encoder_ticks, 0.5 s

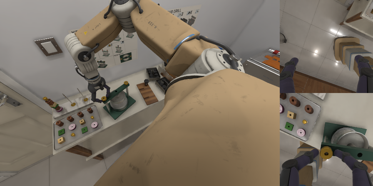R joints 108 21 -126 93 -60 15 -107, 420 -223 187, 0 0 -100, -3 -100 0, 34, tips 0 -25 146, 0 25 147. L joints -23 140 17 110 -57 36 -130, 346 419 345, 0 0 -100, 0 -100 0, 126, tips 0 75 146, 0 -74 147. Torso joints 648. Base. Head -56 52. Camera 58 -61 661, 34 -52 -79, -83 -56 0
3277,2283,612,3107,1371,2221,830,34,0,-25,146,0,25,147,1784,3642,2236,3303,1404,2456,564,126,0,75,146,0,-74,147,648,0,0,2048,1409,2637

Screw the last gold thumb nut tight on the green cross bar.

3305,2263,560,3115,1418,2241,373,34,0,-25,146,0,26,147,1784,3642,2236,3303,1404,2456,564,126,0,75,146,0,-74,147,648,0,0,2048,1410,2637
